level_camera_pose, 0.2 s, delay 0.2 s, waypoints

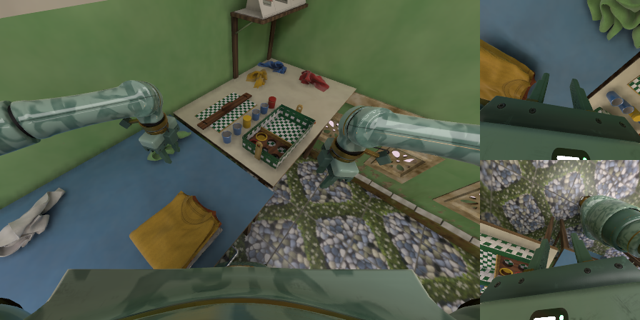R 257 436 246, 0 100 -2, -7 -2 -100, 43. L -231 431 333, 0 100 -1, 32 1 95, 42. Base. Head 0 54. Camera 1370, 0 81 58, 100 0 0
R564609311500600498493498400043 L442608333500600499532501595042 B500500500 E500500

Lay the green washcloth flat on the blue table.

L442608333500600499533501594042 B511494497
